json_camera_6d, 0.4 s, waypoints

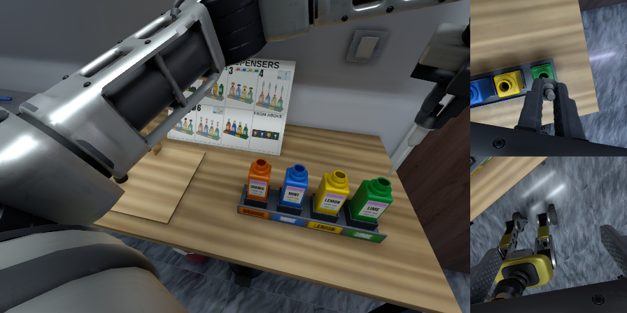R 331 16 21, 0 74 67, 80 40 -45, 110. L 306 -62 317, 21 52 83, 78 43 -46, 13. Base. Head 37 42. Camera 470, 0 -74 -67
{"right": {"position": [0.331, 0.016, 0.021], "rotation": [0.602, -0.536, 0.592, 0.799, 0.403, -0.447], "gripper": 0.110}, "left": {"position": [0.306, -0.062, 0.317], "rotation": [0.591, -0.742, 0.317, 0.780, 0.425, -0.459], "gripper": 0.013}, "base": [0.000, 0.000, 0.000], "head": [0.645, 0.735]}

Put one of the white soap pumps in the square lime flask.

{"right": {"position": [0.331, 0.016, 0.021], "rotation": [0.602, -0.536, 0.592, 0.799, 0.403, -0.447], "gripper": 0.110}, "left": {"position": [0.306, 0.002, 0.375], "rotation": [0.587, -0.752, 0.299, 0.780, 0.427, -0.458], "gripper": 0.000}, "base": [0.000, 0.000, 0.000], "head": [0.643, 0.733]}
